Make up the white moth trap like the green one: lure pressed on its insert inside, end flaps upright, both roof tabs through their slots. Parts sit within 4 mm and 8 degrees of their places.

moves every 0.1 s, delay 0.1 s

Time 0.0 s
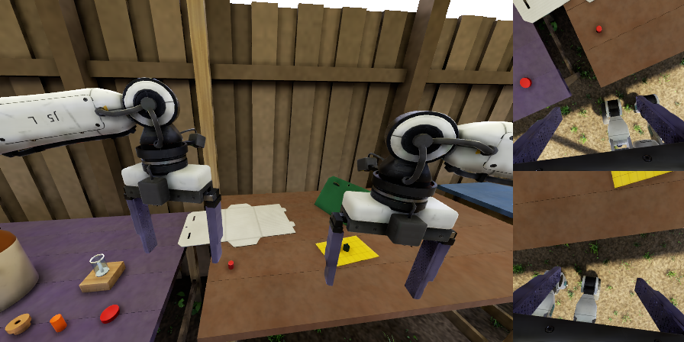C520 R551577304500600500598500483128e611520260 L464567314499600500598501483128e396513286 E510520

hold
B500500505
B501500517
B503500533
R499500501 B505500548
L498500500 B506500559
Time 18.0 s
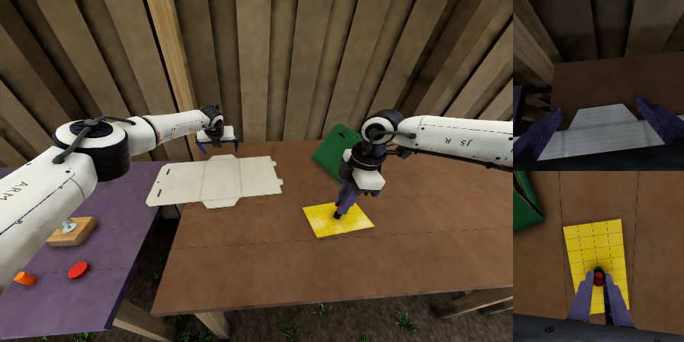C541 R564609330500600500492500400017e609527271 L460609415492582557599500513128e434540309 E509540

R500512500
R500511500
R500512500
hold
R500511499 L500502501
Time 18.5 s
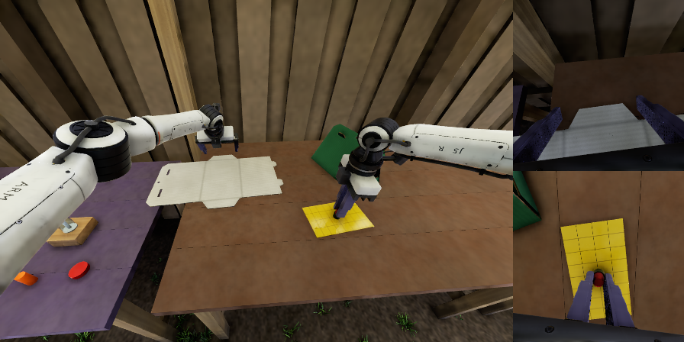C540 R564612331500600500491500400018e609528272 L460609415492582557599500513128e434540310 E509540

hold
hold
R500505499
R500500499
R500493499
R500487500
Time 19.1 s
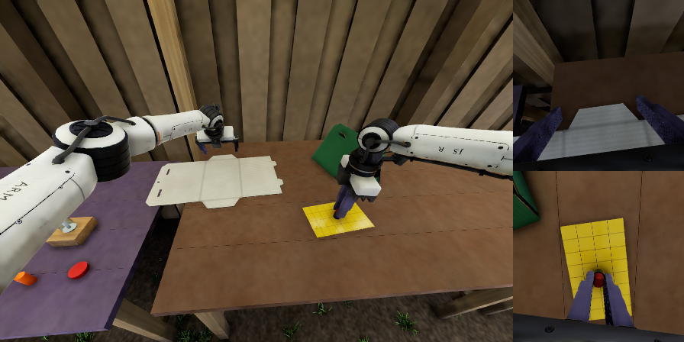C541 R564612330500600500492500400017e609528271 L460609415492582557599500513128e433540309 E509540

R500485500e500491498
R500489500e499491499
R500494500
hold
hold
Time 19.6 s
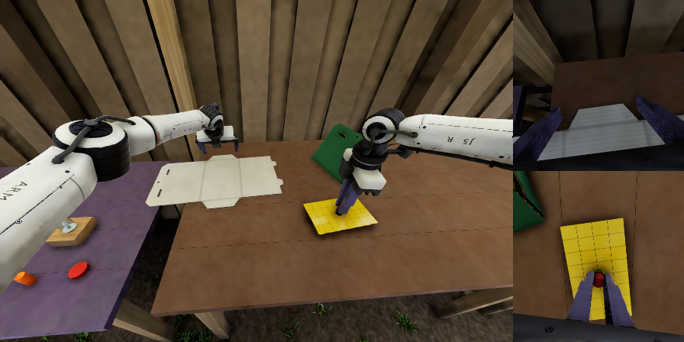C540 R564606330500600500491500400017e608525271 L460609415492582557599500513128e433540309 E509540

hold
L501507500
L502514501
L502517502500501500500
L501514501
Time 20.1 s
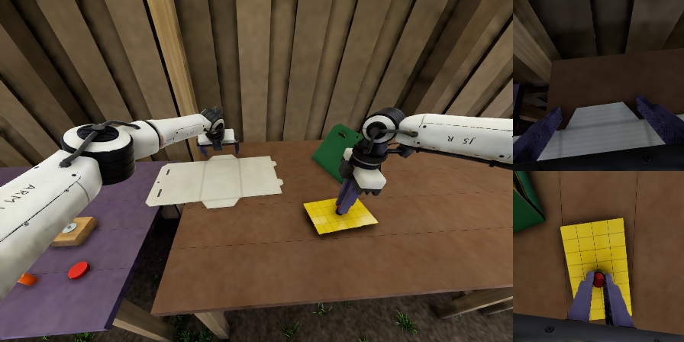C541 R564606330500600500491500400017e608525271 L460614415493582557599500512128e435543309 E509540

L501509497
L502504493
L503502490
L504502487
L507502485499501499500e489488500
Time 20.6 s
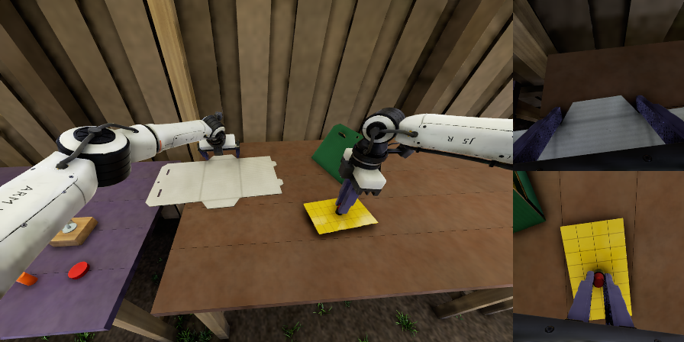C540 R564606330500600500492500400017e608525271 L461616411493581558599500512128e431542309 E509540

L510502483e489488499
L513502478499501499500
L517501473499501499500
L518501471499502499500
L518501472
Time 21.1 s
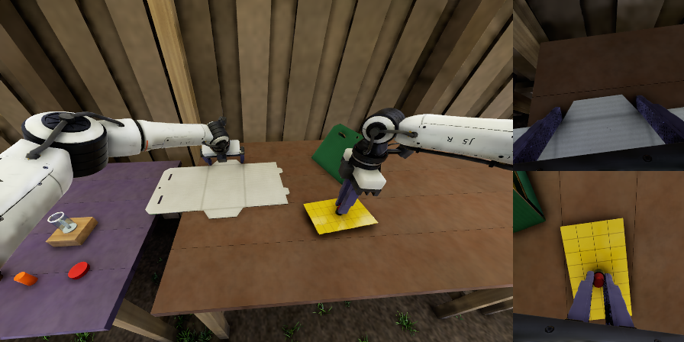C540 R564607330500600500491500400017e608525271 L469616399495581558600500509128e425535308 E509540

L517501473499501499500
L518501472499502499500
L518501472499502499500
L518501472499502499500
L517501473
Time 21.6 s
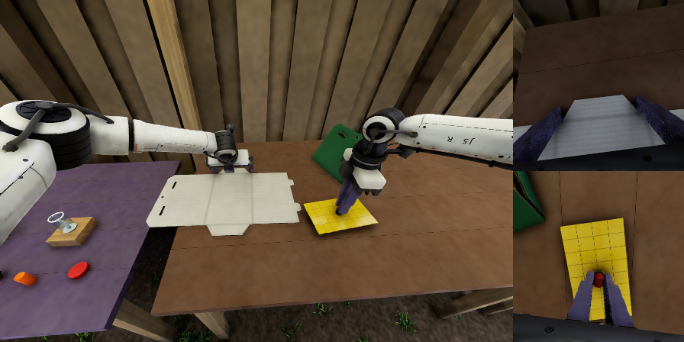C540 R564607330500600500491500400017e608525271 L478616385497581558600500505128e422532307 E509540

L517501473499502499500
L518501472
L518501472499502499500
L518501472
L518501473499502500500
